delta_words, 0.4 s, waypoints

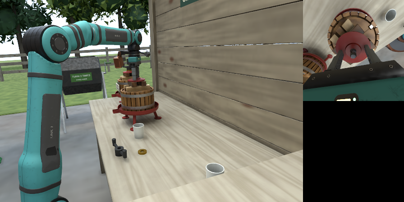R -101 176 1201, 0 100 0, -18 0 -98, 64. Camera 457, -1 26 96, 100 5 0

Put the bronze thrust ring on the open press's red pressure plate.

R right 18 up 46 near 15 cw 2
